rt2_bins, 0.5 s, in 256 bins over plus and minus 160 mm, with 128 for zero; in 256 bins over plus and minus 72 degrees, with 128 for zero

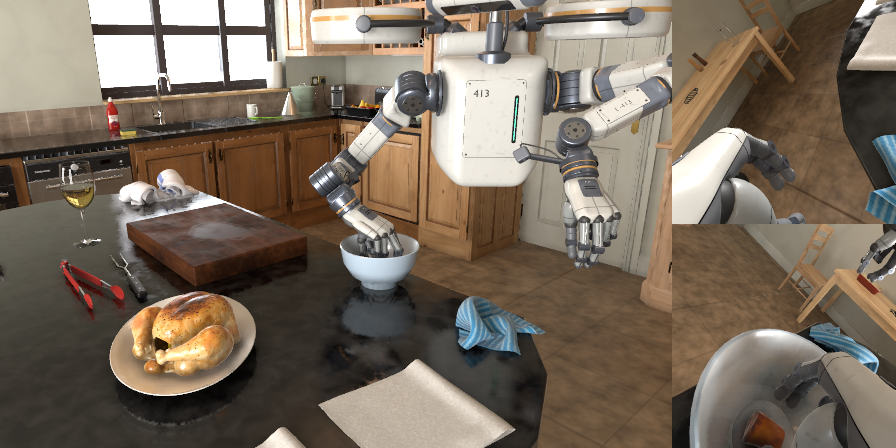R 235 -258 52, -5 8 -100, 36 93 6, 44, tips 15 17 125, 24 76 126, 6 77 126, -10 41 66, -22 40 60. L 448 96 152, 1 0 -100, -99 -11 -1, 29, tips 15 -25 124, 23 -69 125, 7 -69 125, -10 -40 66, -21 -39 60. Camera 1382 -249 511, -95 -9 -31, -9 100 -2

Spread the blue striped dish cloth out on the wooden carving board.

0 146 144 200 130 129 135 136 128 128 128 128 128 128 128 128 128 128 128 128 128 128 128 128 128 128 128 128 128 176 128 128 128 128 128 128 128 128 128 128 128 128 128 128 128
